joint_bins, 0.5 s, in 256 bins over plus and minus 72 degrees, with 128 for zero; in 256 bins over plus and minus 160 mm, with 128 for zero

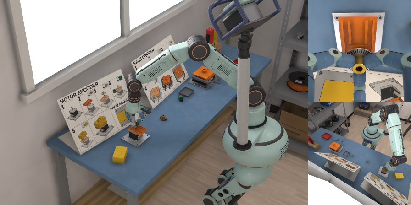R joints -39 38 83 -6 55 -16, 434 360 100, -1 -1 -100, 53 85 -1, 12, tips 0 -15 131, 12 7 131, -12 7 131. Torso joints 283. Base. Camera -603 1759 1479, 45 -68 -58, -83 -56 1

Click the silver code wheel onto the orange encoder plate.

129 123 133 131 124 126 0 128 127 129 131 130 130 125 129 130 128 128 128 128
